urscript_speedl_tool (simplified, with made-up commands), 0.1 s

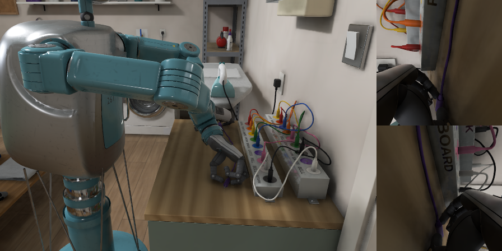R 104 435 649, -21 73 -65, 93 -7 -37, 9, tips 16 30 106, 18 64 108, 6 43 74. L 133 435 1089, 0 73 68, -99 8 -8, 9, tips 16 -30 106, 18 -64 107, 7 -44 74. Base. Camera 436, 0 37 93, 100 0 0

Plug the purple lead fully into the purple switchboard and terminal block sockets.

right: speedl(in_tool([0.000, 0.000, 0.000, 0.00, 0.00, 0.00]), a=5)
right: rq_move(247)
right: set_thumb([0.000, 0.000, 0.000])
right: set_index([0.000, 0.000, 0.000])
right: set_middle([0.000, 0.000, 0.000])
left: speedl(in_tool([0.000, 0.000, 0.000, 0.00, 0.00, 0.00]), a=5)
left: rq_move(247)
left: set_thumb([0.000, 0.000, 0.000])
left: set_index([0.000, 0.000, 0.000])
left: set_middle([0.000, 0.000, 0.000])
set_base([0.000, 0.000, 0.00])
